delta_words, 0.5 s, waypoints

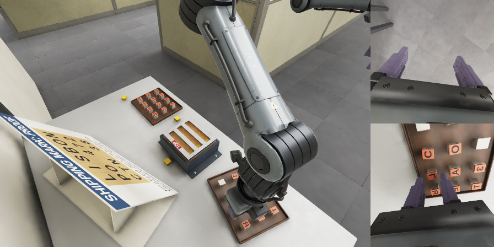R 136 516 153, 0 100 0, 92 0 39, 34. L 665 344 607, 0 100 0, 50 0 87, 94. Camera 561, -1 74 67, 100 2 0

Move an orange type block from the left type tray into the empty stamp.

R right 2 down 17 away 1 tipaway 0 close 22 L right 0
